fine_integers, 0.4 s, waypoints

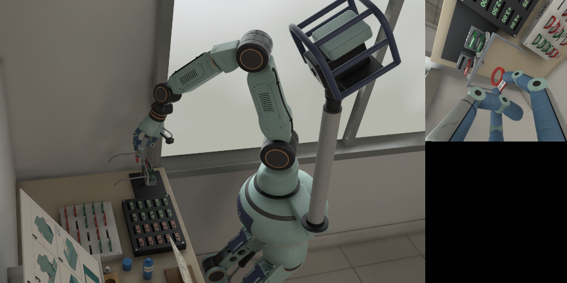R 401 -198 183, 32 1 -95, 95 0 32, 30, tips 0 28 102, 17 11 147, -17 10 146. Base. Camera 751 1260 1383, -31 -74 -60, -95 30 12
40128,-19840,18281,20513,20526,3498,2977,0,2844,10241,1710,1072,14708,-1708,1045,14642,0,0,0

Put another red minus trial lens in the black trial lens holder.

34551,-23825,15042,20496,20516,3271,2719,0,2843,10236,1412,1027,14624,-1448,1052,14553,-48,-44,1
